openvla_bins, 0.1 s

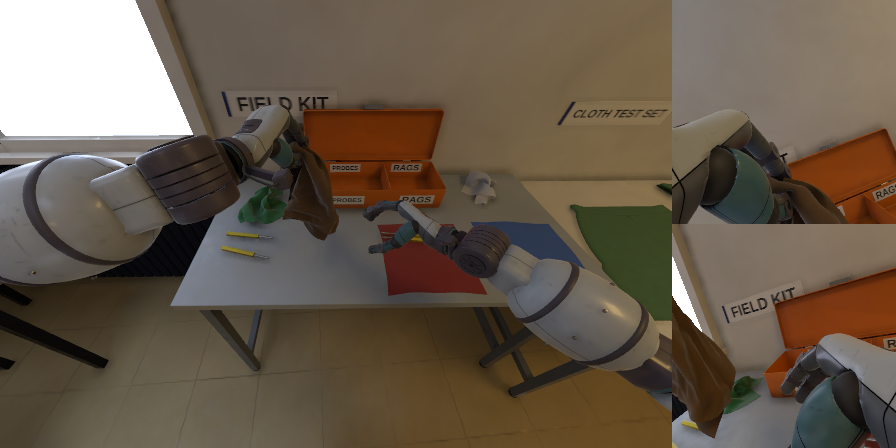R 98 18 641, -80 33 51, -4 -87 50, 81, tips 21 7 153, 30 108 155, 5 109 154. L -75 -143 498, 32 11 94, -1 99 -12, 0, tips 21 -53 151, 31 -71 154, 6 -66 152. Base. Head 0 45. Camera 1447, 0 -71 -71

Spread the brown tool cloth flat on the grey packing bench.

128 128 127 128 127 130 174 128 128 128 128 128 128 128 128 128 128 127 126 129 128 127 0 128 128 128 128 128 128 128 128 128 128 128 128 128 128
